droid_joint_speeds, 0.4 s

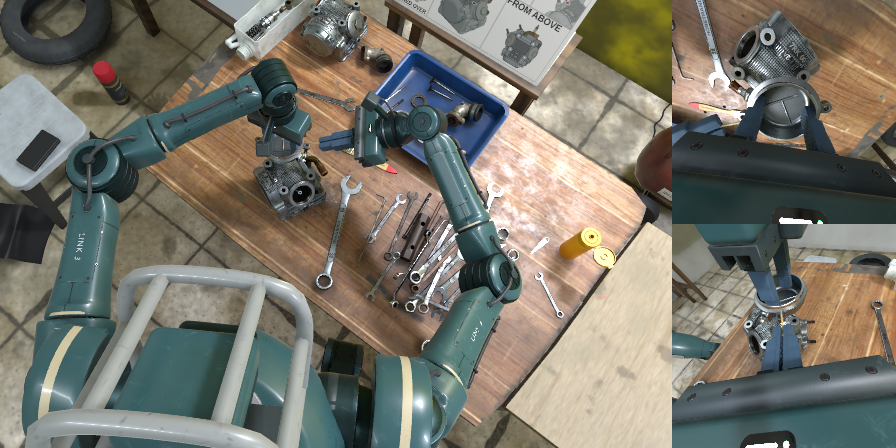R joints 60 30 -52 72 114 -73 112, 548 -55 167, -6 88 -48, 100 8 1, 1. L joints 91 11 -88 66 90 -93 36, 542 32 160, 0 1 -100, 35 94 1, 47. Torso joints 254. Base. Camera 76 -118 1098, 31 2 -95, 12 -99 2

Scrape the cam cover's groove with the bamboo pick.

[0.01, 0.00, 0.00, 0.01, 0.00, -0.01, 0.01, 1.00, 0.03, -0.02, -0.03, -0.04, 0.04, 0.01, 2.06, 0.55, -0.006, 0.000, 0.000, 0.000]
